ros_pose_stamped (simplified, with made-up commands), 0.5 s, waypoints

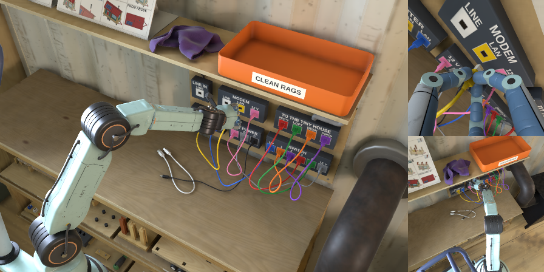R 688 -195 291, 84 2 -55, 24 -91 34, 6, tips 0 -15 146, 3 2 142, -12 8 147. Base. Camera -344 -696 1298, 61 38 -70, 52 -85 0
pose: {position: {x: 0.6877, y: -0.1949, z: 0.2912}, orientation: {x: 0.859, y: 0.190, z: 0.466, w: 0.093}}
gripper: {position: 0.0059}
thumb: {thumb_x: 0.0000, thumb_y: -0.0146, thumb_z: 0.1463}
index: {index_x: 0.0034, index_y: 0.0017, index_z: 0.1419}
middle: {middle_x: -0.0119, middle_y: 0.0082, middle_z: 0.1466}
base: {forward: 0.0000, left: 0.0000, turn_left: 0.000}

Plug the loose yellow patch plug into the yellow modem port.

pose: {position: {x: 0.6784, y: -0.1949, z: 0.2919}, orientation: {x: 0.855, y: 0.188, z: 0.473, w: 0.098}}
gripper: {position: 0.0000}
thumb: {thumb_x: 0.0000, thumb_y: -0.0083, thumb_z: 0.1432}
index: {index_x: 0.0057, index_y: 0.0027, index_z: 0.1431}
middle: {middle_x: -0.0077, middle_y: 0.0002, middle_z: 0.1434}
